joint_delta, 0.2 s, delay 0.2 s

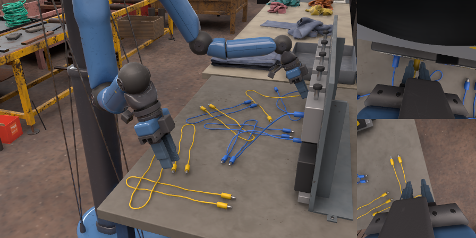R joints 42 2 123 14 -107 -31, 409 -440 172, 37 -3 -93, -8 -100 0, 24. L joints 11 24 73 5 -68 -11, 680 309 76, 48 0 -88, 1 -100 0, 17. Torso joints 775. Base. Camera 732 -1135 681, -35 82 -46, 93 37 -4

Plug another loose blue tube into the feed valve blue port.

R499500500500500500500 L501498503502501499507 B500500500
